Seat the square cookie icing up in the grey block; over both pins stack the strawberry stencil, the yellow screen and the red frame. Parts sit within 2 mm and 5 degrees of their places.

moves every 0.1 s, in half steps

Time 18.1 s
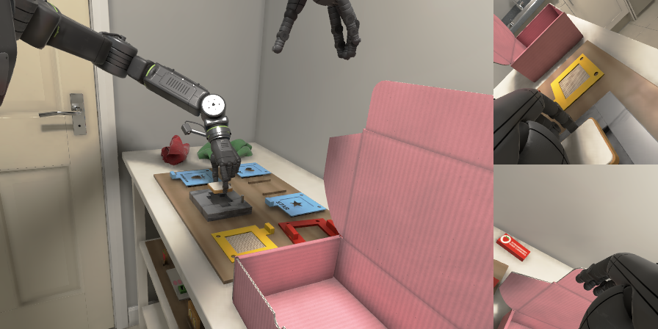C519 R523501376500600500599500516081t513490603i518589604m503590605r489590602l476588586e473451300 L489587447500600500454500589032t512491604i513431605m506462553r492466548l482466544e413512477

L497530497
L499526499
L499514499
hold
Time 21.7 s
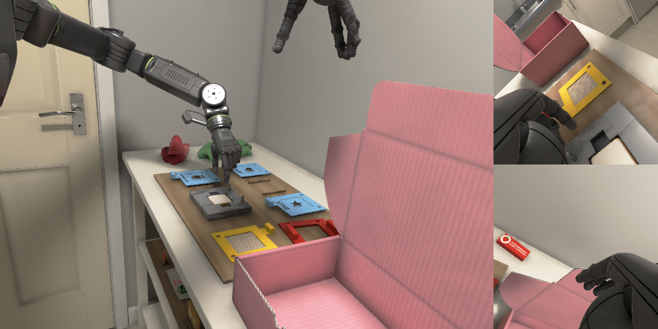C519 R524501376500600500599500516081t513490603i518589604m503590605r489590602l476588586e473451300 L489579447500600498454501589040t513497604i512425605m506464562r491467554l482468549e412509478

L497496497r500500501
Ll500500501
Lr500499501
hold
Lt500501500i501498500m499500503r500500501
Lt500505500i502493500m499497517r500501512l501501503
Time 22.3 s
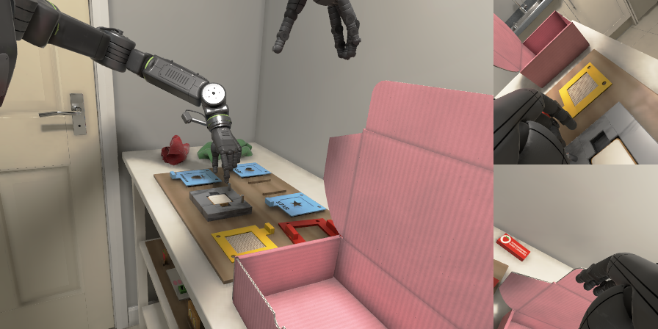C519 R523501375500600500599500516081t513490603i518589604m503590605r489590602l476588586e473451300 L489579447500600498454501589041t513497604i513424605m505464564r492467556l482468550e412509478

Lt500510500i504490500m498480536r499491533l501499522
Lt500512499i504491500m498454538r497462544l498479539
Li503493499m499456524r498449533l493449533
Lt500504499m500467506r499456513l494447513
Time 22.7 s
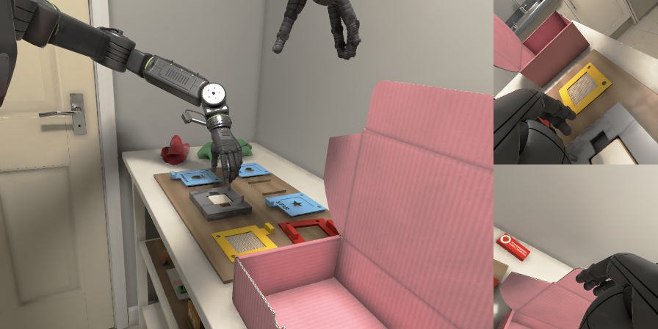C519 R523501376500600500599500516081t513490603i518589604m503590605r489590602l476588586e473451300 L489579447500600498454501589080t512509604i517412605m503421606r489426604l478434593e412509478

Lm500485499l497469497
Lm500493499r500490498l500487494
L499498499500498500500t500498501i500503501m500503500r500500499l500502501
L493498504500492500500t500492501i500508501m500510500r500507499l500506503
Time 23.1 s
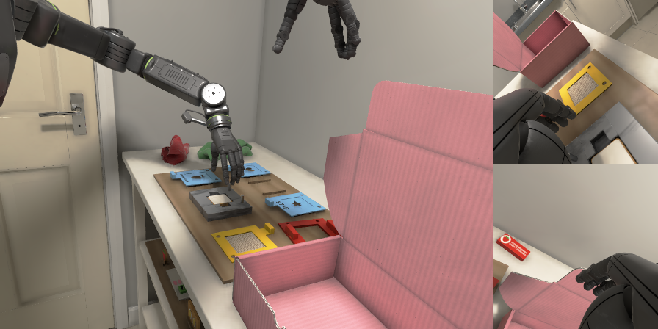C519 R523501376500600500599500516081t513490603i518589604m503590605r489590602l476588586e473451300 L489579447500600498453501588081t512509604i517413605m503414605r489413602l477416588e412509478

L485500511500484500500t500488501i500512501m500512500r500511500
L471502524501470501500t500489501i500511500m500512500r500511500l500509503
L456502538501454501500i500510499m500512500r500512500l500511502
L441502554500436500500t500496499i500510500m500512500r500511500l500511501
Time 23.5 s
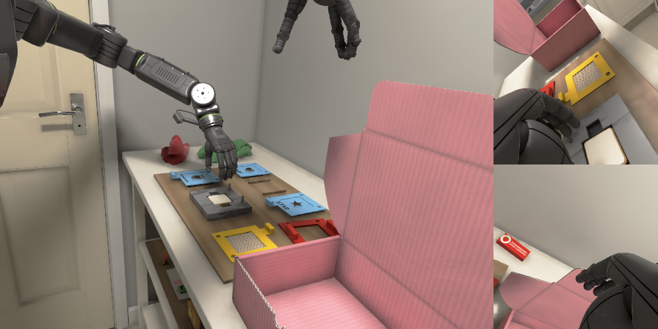C519 R524501376500600500599500516081t513490603i518589604m503590605r489590602l476588586e473451300 L484579452499600499436501577055t513496606i517428605m503430605r489429602l477429592e405506480

L429504565501424499500t500497498i500512500m500511500r500512500l500505500
L422506571503416500500t500493499i500505500m500505500r500505500l500504500
L419506574503412500500t500490500i500505500m500503500r500504500l500504500
L419504574500410500500t500499500i500501500
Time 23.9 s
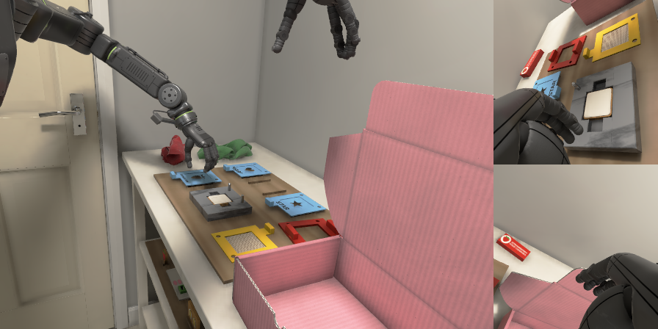C519 R523501376500600500599500516081t513490603i518589604m503590605r489590602l476588586e473452300 L470581465500600500407500537038t512488605i517437605m503438605r489437602l477436592e389498483

L419504571500412500500t500496500i500505500m500503500
L420504570500412500500t500498500i500501500m500501500
L422506571500414500500t500495500
L430510566500420497500t500497500i501500500
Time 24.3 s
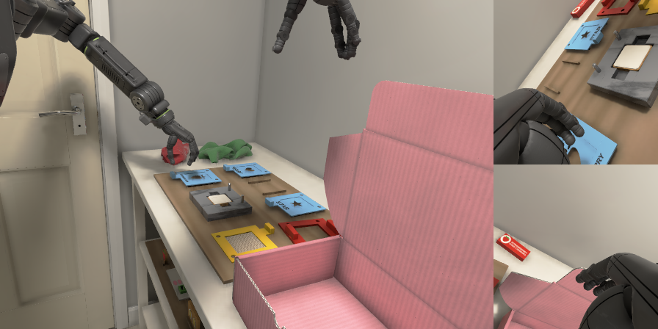C519 R523501375500600500599500516081t513490603i518589604m503590605r489590602l476588586e473452300 L457582478499600500401499486034t513486605i517439605m503439605r489438602l477437592e377491482

L439518558501428499500t500493499i500503499m500501499
L453532543501446499500t500498500i500499500m500499500
L467542530500462500500t500499500i500499500m500499500
L482540516500480500500
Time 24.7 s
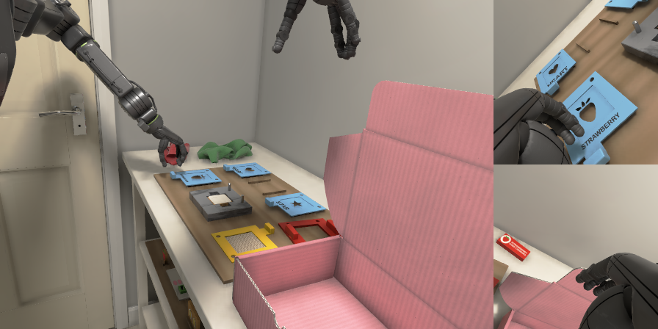C519 R523501375500600500599500516081t513490603i518589604m503590605r489590602l476588586e473452300 L449588486500600499410500456031t513483604i518439605m503439605r489438602l477437592e374491481

L491532505501490501500
hold
hold
hold
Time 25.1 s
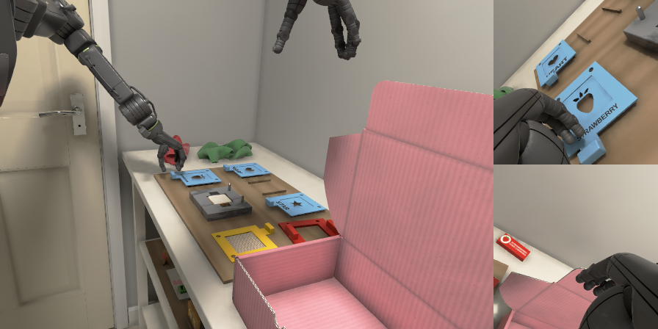C519 R524501376500600500599500516081t513490603i518589604m503590605r489590602l476588586e473452300 L448591486499600500411500454031t513483604i518439605m503438605r489438602l477437592e376492481

hold
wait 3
L499500499
L500500500
hold
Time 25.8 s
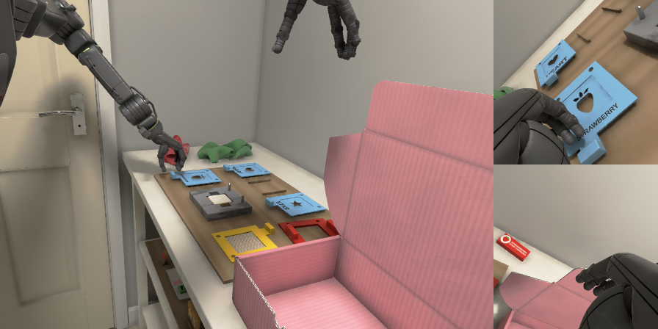C519 R523501375500600500599500516081t513490603i518589604m503590605r489590602l476588586e473452300 L449591486499600500411499454031t513483604i518439605m503438605r489438602l477437592e376493481

hold
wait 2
L497502497
L497504497
L499508499
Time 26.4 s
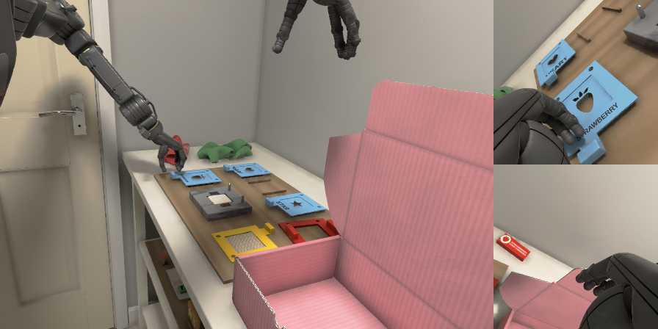C519 R523501375500600500599500516081t513490603i518589604m503590605r489590602l476588586e473452300 L449592486499600500411500454031t513483604i518439605m503438605r489438602l477437592e377493482

L499510499
L499512499
L497512497
L497512497
